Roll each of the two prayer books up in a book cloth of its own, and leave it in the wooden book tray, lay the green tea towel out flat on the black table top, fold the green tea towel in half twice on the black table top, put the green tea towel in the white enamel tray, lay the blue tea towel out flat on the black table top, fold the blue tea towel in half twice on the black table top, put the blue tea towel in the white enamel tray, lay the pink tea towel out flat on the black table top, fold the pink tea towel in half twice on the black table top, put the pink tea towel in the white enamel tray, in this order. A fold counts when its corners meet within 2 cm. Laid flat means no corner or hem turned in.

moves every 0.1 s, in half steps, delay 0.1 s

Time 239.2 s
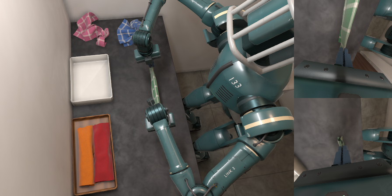C565 R519738402527596504595473514002e535674467 L532739321526596504595474515003e551692251

R482518498502500498500 L482518498
R480518499502500498500 L479518497502500498500
R477518497 L477520495
R475520495500500498500 L475520495500500498500
R473520496 L475520497
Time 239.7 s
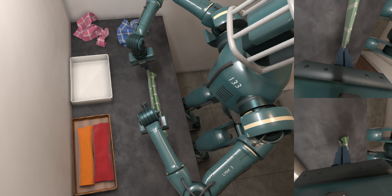C565 R514743401528596504595471514002e532676464 L527744320528596504595472514003e550694253

R473520496500500498500 L473520496500500498500
R475520497e485504480 L473520496
R475520497500500498500e485502480 L473518496500500498500
R475518497 L475518497500500498500
R475518495502500498500 L477518497502500498500
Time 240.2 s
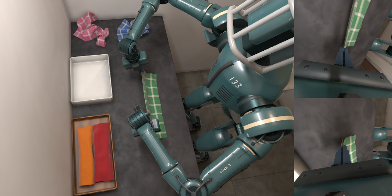C565 R506748400531595504594469514002e528678459 L519750319530595504594469514003e548696257

R475516497 L477518497502500498500
R477518497 L477516495
R477516497500500498500 L477516495500500498500
R477516497 L477516497
R477516497 L477516497500500498500
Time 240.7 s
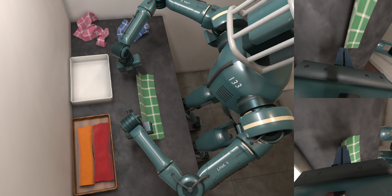C565 R500752399532595505594467514002e525681454 L513754318532595505594468514003e546697260

R477516497500498498500 L479514497500500498500
R477514497 L479514497
R479512497 L479514495500500498500
R479512497502500500500 L479512497
R479512497 L481512496
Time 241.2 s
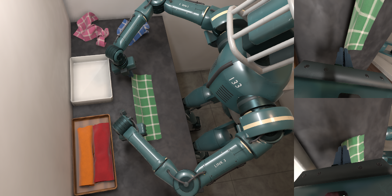C565 R494756398533594505593466514002e522683449 L508758318534594505593466514003e544698264

R482512498500500498500 L481512496500500498500
R482510498500500498500 L482510498
R482510498 L482510498
R481510496 L479510497500500500500
R481510497 L481508497
